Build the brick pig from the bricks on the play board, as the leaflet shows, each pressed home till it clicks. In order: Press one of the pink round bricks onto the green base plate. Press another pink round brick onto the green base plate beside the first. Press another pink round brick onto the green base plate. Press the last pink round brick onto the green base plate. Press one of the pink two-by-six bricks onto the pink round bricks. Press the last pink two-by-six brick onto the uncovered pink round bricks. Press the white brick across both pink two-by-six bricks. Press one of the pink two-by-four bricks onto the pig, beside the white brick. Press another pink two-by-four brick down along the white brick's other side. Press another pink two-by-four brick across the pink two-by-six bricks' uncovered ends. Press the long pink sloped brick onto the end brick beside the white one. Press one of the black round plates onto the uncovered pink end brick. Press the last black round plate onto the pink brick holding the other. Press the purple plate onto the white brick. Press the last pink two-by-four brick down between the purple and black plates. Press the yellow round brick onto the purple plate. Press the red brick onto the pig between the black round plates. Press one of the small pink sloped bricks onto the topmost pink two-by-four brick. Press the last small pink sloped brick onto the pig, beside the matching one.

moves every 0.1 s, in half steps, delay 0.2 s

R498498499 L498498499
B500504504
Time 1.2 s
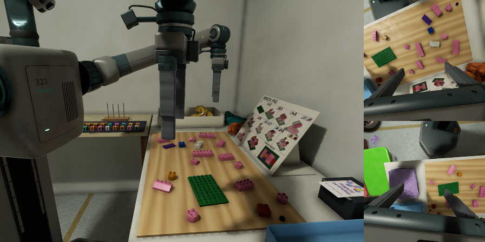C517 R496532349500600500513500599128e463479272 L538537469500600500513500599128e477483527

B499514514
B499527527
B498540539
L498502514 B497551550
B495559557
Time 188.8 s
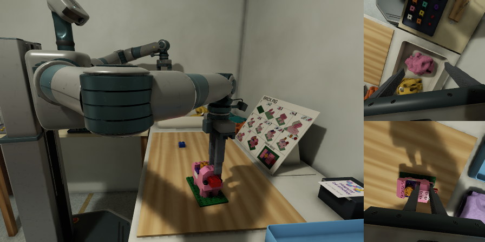C517 R528582391500600500525500403030e475513324 L470537607500600500442500581128e388491623

R498498502502500500510
hold
R500496500
R498490500500500500500
R498472498
R498452500
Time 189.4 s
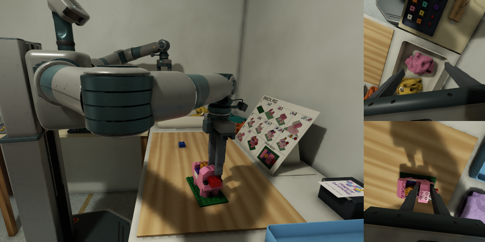C517 R528582391500600500525500403040e475513324 L470537607500600500442500581128e388491623

R492436508e506472508
R485430517500500500540
R473426531500500500540
R465428543500500500532
R462432547
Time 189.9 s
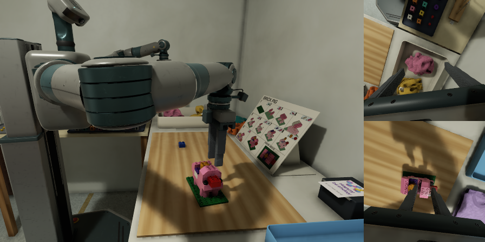C517 R527571392500600500525500403073e476508324 L470537607500600500442500581128e388491622

R462436547
R469444537
R477454527
R486472514
hold
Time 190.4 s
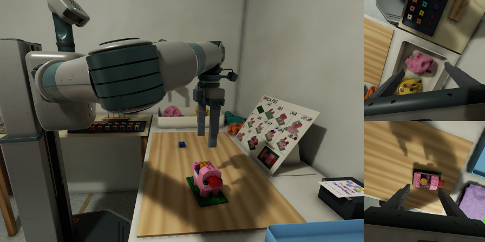C517 R520558401500600500525500403090e479503328 L470537607500600500442500581128e388491622

hold
R498498500
hold
hold
hold
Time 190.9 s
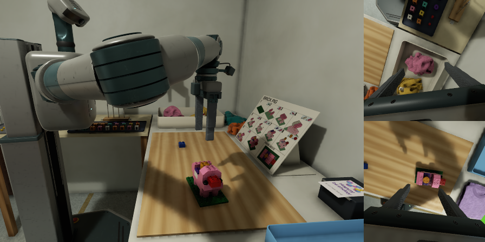C517 R519556403500600500525500403090e480503329 L470537607500600500442500581128e388491622

hold
hold
hold
hold
hold
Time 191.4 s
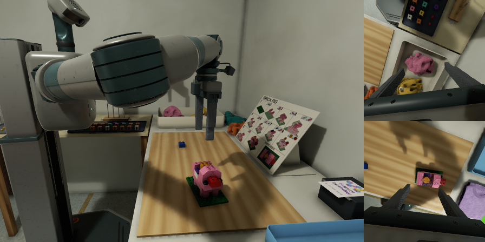C517 R519556403500600500525500403090e480503329 L470537607500600500442500581128e388491622

hold
R498498498
done
